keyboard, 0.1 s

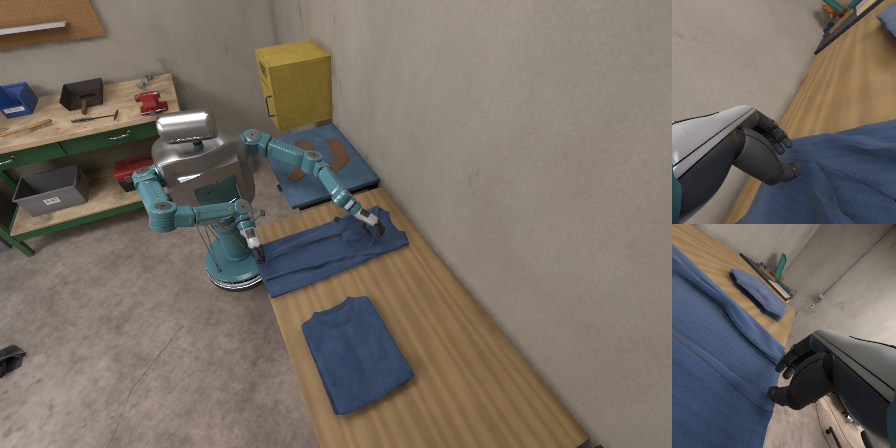R -335 1069 771, 12 96 -26, 40 -28 -87, 23, tips 15 27 124, 21 66 126, 4 66 125. L 148 1058 879, 29 95 -14, -86 32 40, 25, tips 15 -26 125, 21 -67 126, 4 -67 125. Base. Camera 1924, -1 75 67, 100 2 0

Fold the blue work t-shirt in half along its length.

R> a2 r11 i1 L> a7 r13 w3 i1 e1 j1
